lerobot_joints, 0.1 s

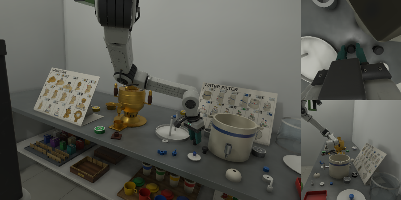R joints -34 52 107 97 -35 -67 -46, 718 -223 32, 29 -17 -94, -50 -87 1, 30. Torso joints 508. Base. Camera -165 -381 469, 86 42 -28, 46 -88 9
{"j1.pos": -34.2, "j2.pos": 51.7, "j3.pos": 106.5, "j4.pos": 97.2, "j5.pos": -35.4, "j6.pos": -67.3, "j7.pos": -46.0, "grip.pos": 32, "t1.pos": 507.8, "forward.pos": 0.0, "left.pos": 0.0, "turn_left.pos": 0.0}

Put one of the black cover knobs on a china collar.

{"j1.pos": -34.2, "j2.pos": 51.7, "j3.pos": 106.5, "j4.pos": 97.2, "j5.pos": -35.5, "j6.pos": -67.2, "j7.pos": -45.9, "grip.pos": 0, "t1.pos": 507.7, "forward.pos": 0.0, "left.pos": -0.1, "turn_left.pos": 0.0}
